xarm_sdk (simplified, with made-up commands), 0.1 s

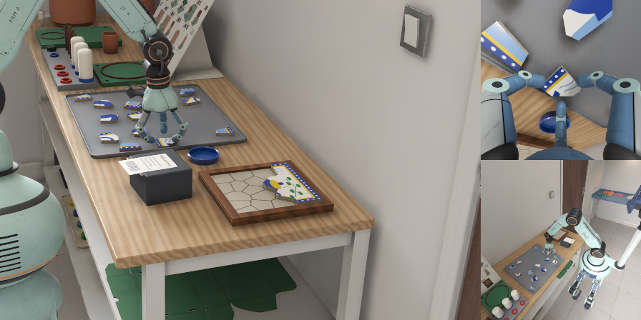R 96 -462 24, 3 -9 -100, 23 -97 9, 52, tips 0 -34 135, 29 18 135, -29 17 135. Base. Camera -1663 16 813, 84 -33 -42, -35 -94 4
arm.set_servo_cartesian([96.0, -462.2, 24.1, 174.6, -0.3, 13.5])
arm.set_gripper_position(313)
arm.move_thumb(0.0, -34.2, 134.8)
arm.move_index(29.5, 17.5, 135.2)
arm.move_middle(-29.3, 16.9, 135.4)
base.move(0.0, 0.0, 0.0)

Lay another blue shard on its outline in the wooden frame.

arm.set_servo_cartesian([94.8, -462.9, 21.1, 174.6, -0.4, 13.5])
arm.set_gripper_position(312)
arm.move_thumb(0.0, -34.6, 135.6)
arm.move_index(29.6, 17.5, 135.1)
arm.move_middle(-29.5, 17.2, 135.5)
base.move(0.0, 0.1, 0.0)
